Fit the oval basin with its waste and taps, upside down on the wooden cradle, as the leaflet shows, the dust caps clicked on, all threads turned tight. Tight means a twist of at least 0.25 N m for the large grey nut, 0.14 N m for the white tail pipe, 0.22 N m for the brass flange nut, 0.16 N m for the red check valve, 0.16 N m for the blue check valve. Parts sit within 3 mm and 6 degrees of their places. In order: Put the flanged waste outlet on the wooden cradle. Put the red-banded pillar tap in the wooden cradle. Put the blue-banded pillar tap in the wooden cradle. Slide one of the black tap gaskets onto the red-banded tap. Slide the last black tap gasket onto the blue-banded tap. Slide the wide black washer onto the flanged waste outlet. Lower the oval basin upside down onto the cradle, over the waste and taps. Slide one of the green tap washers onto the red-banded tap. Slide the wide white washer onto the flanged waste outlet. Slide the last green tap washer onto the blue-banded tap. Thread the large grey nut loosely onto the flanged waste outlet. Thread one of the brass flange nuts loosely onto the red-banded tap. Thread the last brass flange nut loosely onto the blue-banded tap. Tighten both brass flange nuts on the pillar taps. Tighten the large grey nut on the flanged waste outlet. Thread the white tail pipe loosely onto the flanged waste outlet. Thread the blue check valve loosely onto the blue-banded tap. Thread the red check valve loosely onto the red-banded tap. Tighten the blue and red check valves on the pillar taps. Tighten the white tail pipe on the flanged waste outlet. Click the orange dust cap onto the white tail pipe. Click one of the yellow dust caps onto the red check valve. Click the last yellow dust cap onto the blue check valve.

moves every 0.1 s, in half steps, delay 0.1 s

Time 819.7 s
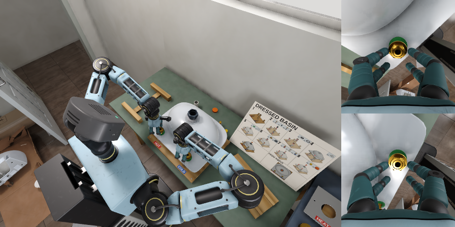C554 R504712340500600500475500403037t518473631i519527631m481526631r481474631e548640279 L468712380500600500506500400038t519527631i519473631m481473631r481526631e411632424

R504500474500350500500 L510500477500350500500e528488490
R508498477500350500500 L513500482500350500500e528486490
R511498479500350500500 L517498484500350500500e528486490
R517498482500350500500 L520498489500348500500e528488490
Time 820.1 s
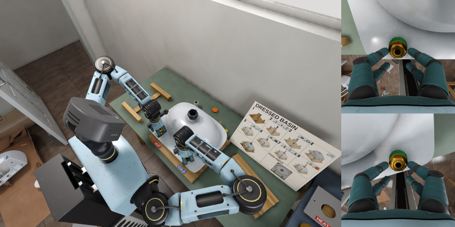C554 R505711336500600500558500418037t518473631i519527631m481526631r481473631e548641274 L470712376500600500580500440038t519527631i519473631m481473631r481526631e416630422

R520500487500348500500 L521500493500348500500e526488490
R522500491500348500500 L522500499500348498500e522488489
R521500497500350500500 L522500503500350498500e518488491
R522500501500350500500 L521500509500350500500e513488492
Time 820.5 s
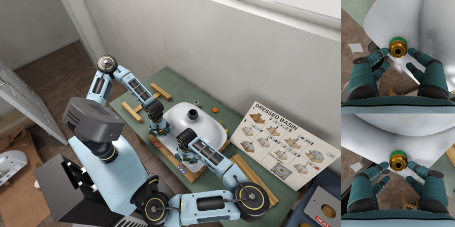C554 R509712334500600500600500492037t518473631i519527631m481526631r481473631e548642270 L474712376500600500597500524038t519527631i519473631m481473631r481526631e420627420

R521500507500350500500 L516498515500350500500e509488491
R519498511500350500500 L513498518500350500500e505490493
R514498516500350498500 L509498520500350500500e499486494
R511498520500348498500 L505500523500350500500
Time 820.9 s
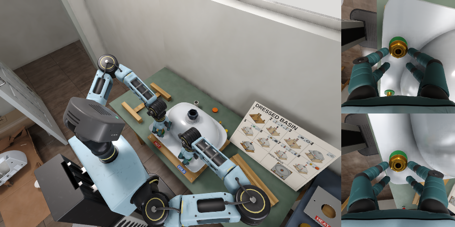C554 R512712336499600500571500571037t518473631i519527631m481526631r481473631e548643270 L477712378500600500545500590038t519527631i519473631m481473631r481526631e420625419

R505500517500374498500 L501500518500376500500
R502500510500422500500 L498500512500422500500
R499500504500464500500 L497498504500464500500
hold
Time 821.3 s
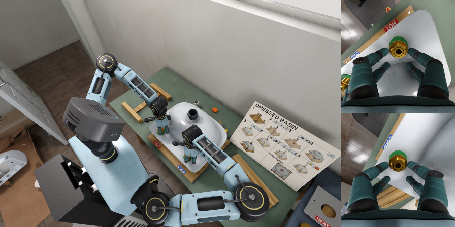C554 R514712338500600500513500599037t518473631i519527631m481526631r481473631e549643272 L477712381500600500482500598038t519527631i519473631m481473631r481526631e420624419

hold
L498500500
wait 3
L498500500
hold
hold
R498498498500502500500t500510500i500490500m500490500r500510500 L498500498500502500500t500490500i500505500m500505500r500490500
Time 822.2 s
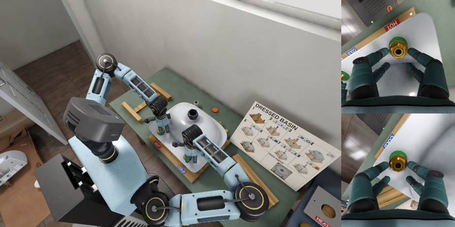C554 R514712338500600500511500599037t518473631i519527631m481526631r481473631e549643272 L477712381500600500479500598038t519527631i519473631m481473631r481526631e419624419

R498498498500504500500t500506499i500490498m500490498r500511498 L498498498500504498500
R498498498500506500500t500503500i500497500m500497500r500504500 L498498498500506498500t500499500i500505500m500505500r500496500
R498500498500506500500i500499500m500498500r500502500 L499500496500506500500t500503500i500500499m500505500r500496500
R499500496500510500500t500512496i500482494m500484494r500516494 L499500494500510500500m500505500
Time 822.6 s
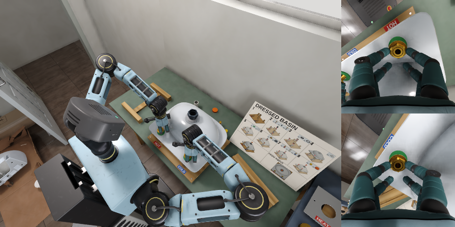C554 R514711338500600500513500599027t518478631i519522631m481520630r481481631e549643272 L477712381500600500482500598032t519524631i519476631m481479631r481519631e419624419

R499500494500520500500t500523491i500467484m500468484r500531484e498492500 L499500494502520500500t500492498i500509497m500508497r500492497
R496500489500558500500t500528486i500459474m500464476r500536476 L498500490500558500500i500510498r500493498
R493500483500600500500t500526487i500460475m500476483r500524483 L496502483500600500500
R489500480500630500500t500526488i500461477m500477485r500523485 L493502477500632500500t500494499i500508499m500503499r500496499e508512503
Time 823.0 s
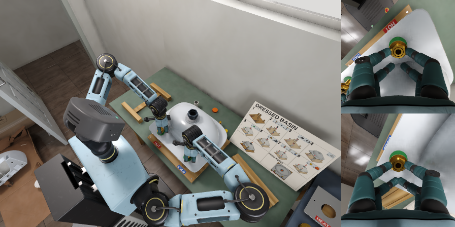C554 R513712337500600500540500591022t518482630i519520630m481505625r481495625e548643271 L477712380500600500509500600026t519521630i519479630m481486629r481512629e420625419

R485500481500644500500t500525489i500462478m500478487r500522487 L489502476500644500500t500493499i500510498m500504500r500496499e505512505
R480500485500648500500t500524489m500479487 L485504478500648500500t500492498i500511497m500505499r500496498e503512505
R477500488500650500500i500463479r500521487 L483504481500650500500t500490497i500513496m500506498r500495498e497514508
R475500492500650500500t501523490i500464480m500480487r500520487 L478504486500652500500t499489497i500515496m500506498r500494498e491516509
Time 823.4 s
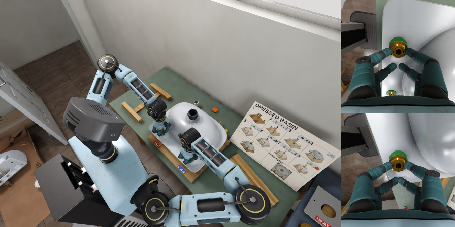C554 R510712335500600501595499531022t518482630i519520630m481505626r481495626e548642270 L475712376500600501580500560025t519521631i519480630m481491628r481507627e420627420

R474500496500650502500t501522491i500465482m500481489r500519489 L475504490498652500500t499489497i500516495m500505498r500494498e484516512
R475500502500648502500t500521491i500466482m500482489r500518489 L474504496498650500500t499488497i500518494m500505498r500494498e480516511
R477500507500648502500i500467483m500483490 L476504500498650500500t500488496i500519493m500506497r500494497
R480500511500648500500t500520492i500468484m500484490r500517490 L475504504500650500500t500487496i500521493m500508497r500493497
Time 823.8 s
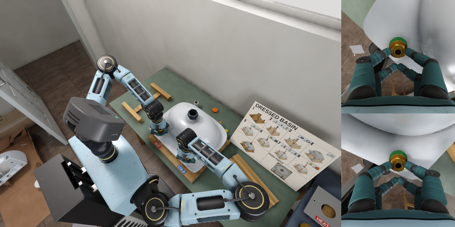C554 R507712335500600500586500448022t518481630i519520630m481505626r481495626e548642273 L471712376500600500597500477024t518520631i519480631m481492627r481505627e417629421

R481500515500650500500r500516490e498492528 L478504509500650500500t500486495i500522491m500509496r500492496
R485500518500650500500m500484491r500516491 L482504513500650500500i500523491m500510495r500491495
R491500521500650500500t500520492i500469485m500485491r500515491 L485504518500650500500t500485494i500524490r500490494e472514510
R497500522500650500500 L489504521500652500500t500484494i500525489m500511494r500489494e474512508
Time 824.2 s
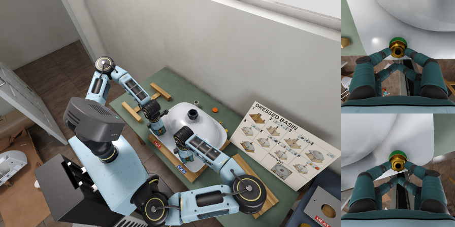C554 R505712338500600500516500401022t519481630i519519630m481505626r481495626e548641278 L468712378500600501546500411023t518519630i519480631m481493627r481505627e413632423

R501500520502648500500 L495504521500652502500i500526488m500512493r500488493e481512507
R505500519502648500500 L499504522500652502500t500483494i500527488m500513493r500487493e485514506
R509500518502650500500t500519493i500470486m500486492r500514492 L505504521500650502500i500528488e491512505
R514500514500650500500 L509504520500650500500m500513493e498512502
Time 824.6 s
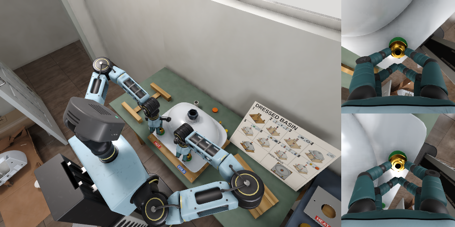C554 R506712342500600500436500423022t519481630i519519630m481505626r481495626e547640280 L468713382500600500462500407023t518519630i519480630m481493627r481504627e409633424

R517500511500650500500 L514504516500650500500e502510502
R519500507500650500500i500472486 L518504513500650500500e510510502
R522500503500650500500t500519493i500472487m500487493r500513493 L521504507502650502500e516508502
R523500497500650500500i500473487m500488493 L522504503502652500500e520506499
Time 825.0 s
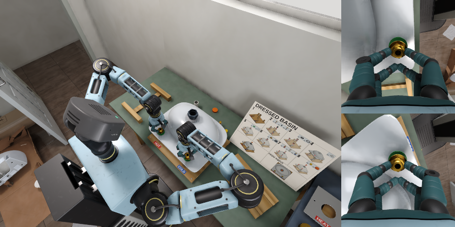C554 R509713343500600500400500499022t519480630i519519631m481505626r481495626e547640280 L471713385500600500405500468023t518519630i519480630m481493627r481504627e410635425

R519500493500642500500t500518493i500473488r500512493 L522504499502644500500
R513500492500602500500m500488494 L515504496500604500500
R507500495
hold
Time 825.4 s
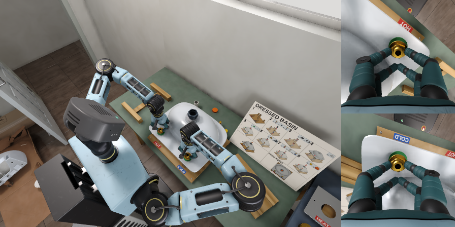C554 R512713343500600500419500559022t519480630i519519631m481506627r481495626e548640278 L474713385500600500405500532023t518519630i519480630m481493627r481504627e412636425

Ri501474488m500489494r500511494 L500502498i499526488r500488493
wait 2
Rt500509497i500486495m500494497r500506497 Lt500491497i500514495m500506497r500494497
R498500500502496500500t500499500i500499500m500499500r500501500 L498502498502496500500t500499500i500500501m500499500r500499500
Rt500498500i500502500m500502500r500498500 L498502498502494500500t500502500i500498500m500498500r500502500
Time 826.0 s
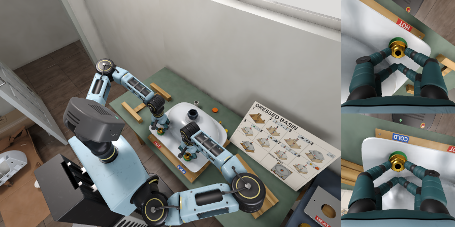C554 R512713343500600500420500560023t519480630i519519631m481506627r481494627e548640277 L474713385500600500406500534024t518520630i519480630m481493627r481505627e413636425

R496500499500486500500t500496500i500504500m500504500r500496500 L496502499500486500500t500504500i500496500m500496500r500504500
R492500501500448500500t500493500i500507500m500513502r500487502 L490502500500450500500t500507500i500493500m500489502r500514502
R485498504500402500500t500493500i500508500m500515503r500485503e498498514 L484502500500408500500t500508500i500491500m500486503r500516503
R477498503500370500500t500498500i500504500m500514503r500486503e497498518 L478500497500376500500t500507500i500492500m500487503r500515503
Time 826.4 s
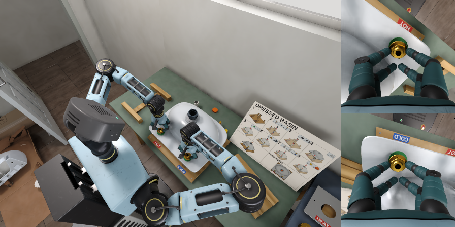C554 R511713343500600500411500546035t519474631i519525631m481513628r481487628e548640278 L473713385500600500402500518034t518525631i519475631m481486628r481513628e412636425

R476498500500356498500i500501500m500509502r500491502e497500518 L477498494500364498500t500500501i500499500m500491502r500510502
R474500496500352498500i500499500m500506501r500494501e500504512 L477498490500360498500i500502500
R477500490500350500500e499502508 L480500487500358500500m500497501r500504501
R478500486500350500500 L484500483500358500500
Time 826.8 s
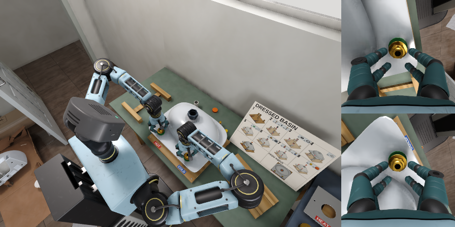C554 R507713343500600500406500466038t519473631i519527631m481525630r481475630e547640280 L470713384501600500417501444040t518528631i519472631m481475631r481525630e409635425

R483500481500350500500 L487500480500358500500e505488497
R487500478500350500500 L491498476500358500500m500499500e511488496
R491498476500350500500 L496498475500358500500e517488495
R496498475500350500500 L502500476500356500500e521490495
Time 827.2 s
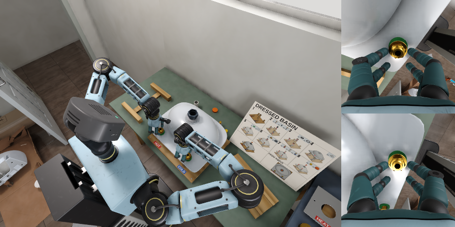C554 R505713340500600500465500406037t519473631i519527631m481526631r481474631e548641279 L468713381500600500484500401038t518527632i519473631m481474631r481526631e411633424

R500500476500350500500 L504500476500356500500e523490493
R506500477500350500500 L507500479500358500500e526488492
R510500477500350500500 L511498481500358500500e526488492
R515498480500350500500 L517500484500358500500e528490492
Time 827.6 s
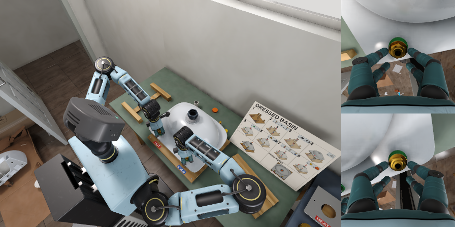C554 R505713337500600500549500413037t519473631i519527631m481526631r481474631e548641275 L469713377500600500562500422038t518527632i519473631m481474631r481526631e415631423

R519500485500350500500 L520500487500358498500e525492494
R520500489500350500500 L522500491500358498500e524490491
R521500495500348500500 L521500497500358498500e522488491
R522498499500348500500 L520498503498358500500e518486489
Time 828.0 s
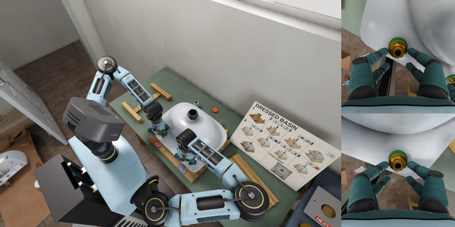C554 R508713334500600500598500481037t519473631i519527631m481526631r481474631e548642271 L472713375500600501600500492038t518527632i519473631m481474631r481526631e419629421

R521498505500350500500 L519498507498358500500e513490492
R519500509500350500500 L517498511500358500500e509492493
R516500515500350500500 L514500512500358500500e507492495
R513500518500350500500 L512500516500358500500e505492495
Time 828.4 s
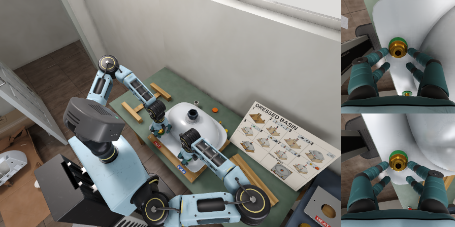C554 R512713335500600500578500563037t519473631i519527631m481526631r481474631e548643270 L476713377500600500574500568038t518527632i519473631m481474631r481526631e421627420

R509498520500358500500 L507500519500358500500e499488496
R504498515500398498500 L503498523500358500500
R501498506502444498500 L499498522500364500500
L498498514500404500500
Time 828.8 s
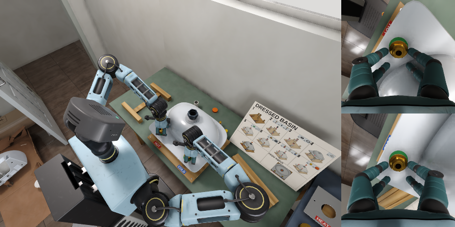C554 R514713338500600500516500599037t519473631i519527631m481526631r481474631e548643272 L477713380500600500500500600038t518527632i519473631m481474631r481526631e420625419

R498500498500494500500 L497498506500448500500
L498500502
R498500500 L498500500
hold
